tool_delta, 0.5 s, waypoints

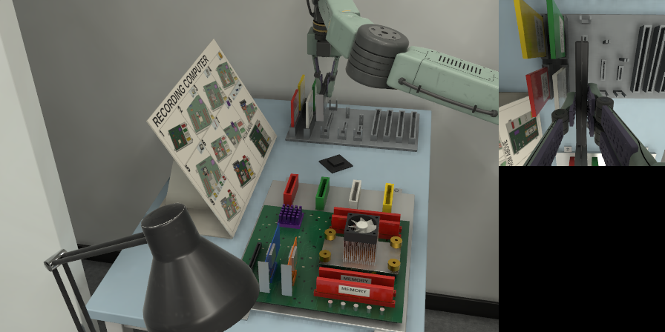R 153 674 1401, 0 100 0, 97 1 -25, 13. Base. Camera 809, -3 54 84, 100 5 0

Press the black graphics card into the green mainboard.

R301481486500499500487 B500500500
